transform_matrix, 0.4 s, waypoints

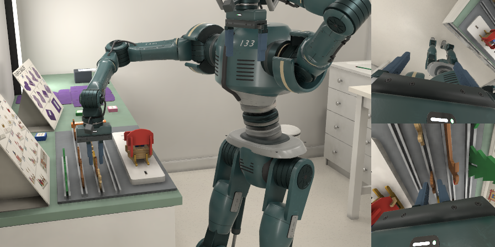R 484 -265 61, -1 0 -100, 91 -40 -1, 22. L 237 166 431, 0 0 -100, 0 -100 0, 110. Base. Camera 1205 1122 620, -60 -75 -27, -78 62 -1
right matrix: 0.405 0.915 -0.005 0.484 0.915 -0.404 0.004 -0.265 0.002 -0.007 -1.000 0.061; gripper: 0.022
left matrix: 1.000 0.002 0.000 0.237 0.002 -1.000 -0.003 0.166 0.000 0.003 -1.000 0.431; gripper: 0.110
base: 0.000 0.000 0.000

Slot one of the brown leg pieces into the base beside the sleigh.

right matrix: 0.405 0.914 -0.004 0.484 0.914 -0.405 0.004 -0.264 0.002 -0.005 -1.000 0.061; gripper: 0.001
left matrix: 1.000 0.001 0.000 0.237 0.001 -1.000 -0.003 0.166 0.000 0.003 -1.000 0.431
